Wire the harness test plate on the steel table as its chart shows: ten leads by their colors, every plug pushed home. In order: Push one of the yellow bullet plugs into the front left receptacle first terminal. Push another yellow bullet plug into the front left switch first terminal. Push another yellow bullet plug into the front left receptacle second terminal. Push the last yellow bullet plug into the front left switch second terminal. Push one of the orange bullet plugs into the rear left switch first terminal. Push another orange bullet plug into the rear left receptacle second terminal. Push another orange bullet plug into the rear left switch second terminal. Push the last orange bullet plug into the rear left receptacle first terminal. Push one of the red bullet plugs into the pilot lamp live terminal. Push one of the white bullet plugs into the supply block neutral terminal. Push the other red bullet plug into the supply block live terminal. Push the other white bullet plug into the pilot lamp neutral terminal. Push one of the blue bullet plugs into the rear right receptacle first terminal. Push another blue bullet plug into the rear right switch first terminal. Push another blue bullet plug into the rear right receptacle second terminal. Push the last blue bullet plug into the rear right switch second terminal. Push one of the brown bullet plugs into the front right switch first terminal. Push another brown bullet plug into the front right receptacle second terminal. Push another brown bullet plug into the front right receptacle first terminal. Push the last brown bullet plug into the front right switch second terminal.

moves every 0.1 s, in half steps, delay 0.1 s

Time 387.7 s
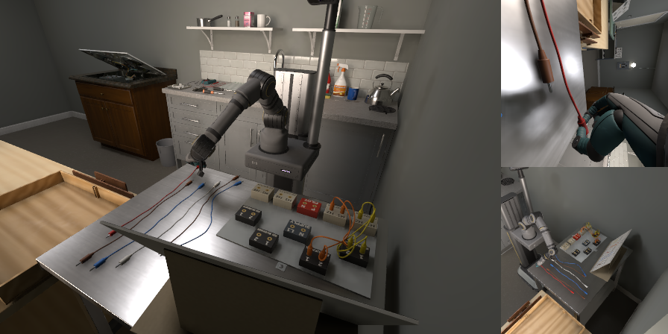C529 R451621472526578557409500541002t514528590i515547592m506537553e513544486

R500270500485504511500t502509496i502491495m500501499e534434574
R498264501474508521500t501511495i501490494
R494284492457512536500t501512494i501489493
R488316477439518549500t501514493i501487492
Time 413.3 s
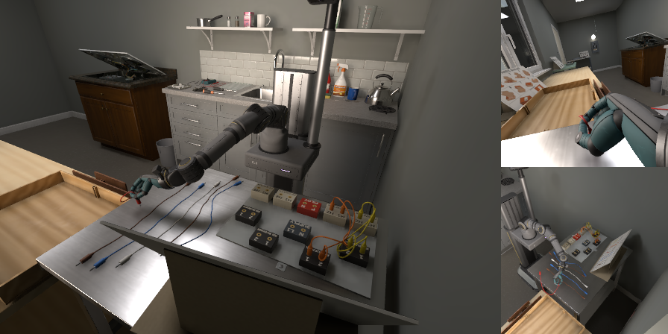C529 R409620409434555449439500579000t513535591i516542592m506538553e507575469

hold
hold
hold
hold
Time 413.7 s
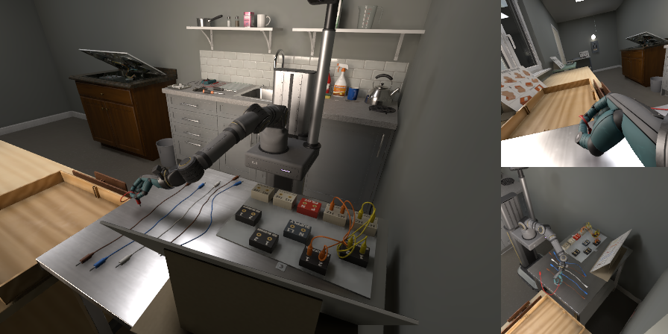C529 R409620409434555449439500579000t513535591i516542592m506538553e507575469

R500500500
R504500492498498501500
R509502481497496502500
R515502467496492505500
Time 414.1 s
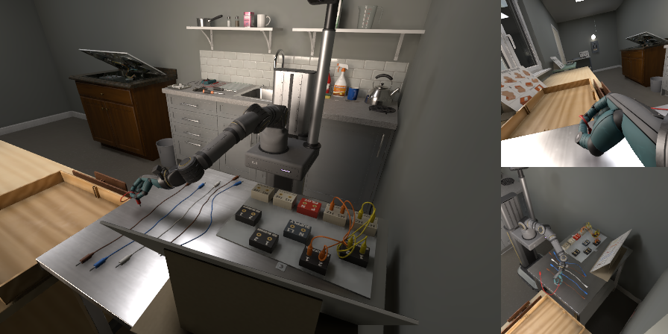C529 R410620408434554448438500579000t513535591i516542592m506538553e507575469

R521504458495488506500
R524504451493486507500
R525504450493486507500
R522504455493488507500
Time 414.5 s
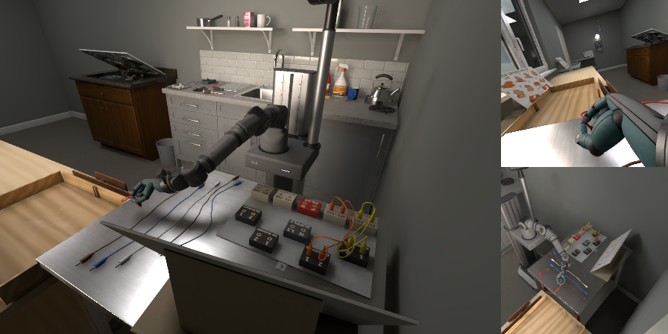C529 R413621401435550443434500575000t513535591i516542592m506538553e508578468

R516504464495490506500t503511493
R509502479t502503497i501497496m500500502
R505500489498496501500t499489500i498514499m500499505
Rt499478500i497523500m500497508
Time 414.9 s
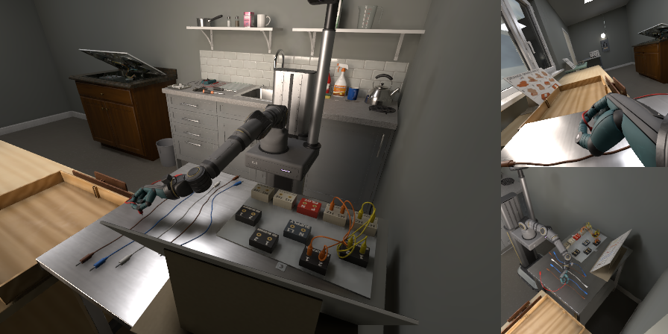C529 R415621396437547438430500571000t514535591i516543592m506538554e509580467

Rt498478501m500498507
Rt499485500i498515500m500500505
hold
Rt500497499
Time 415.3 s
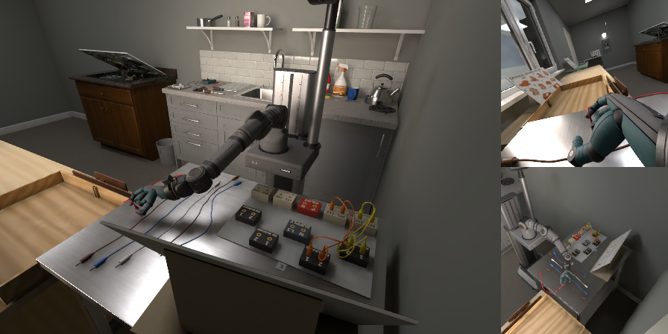C529 R416621395437547438430500571027t512512591i513567592m506536562e509580467

hold
hold
Rt501499500
hold
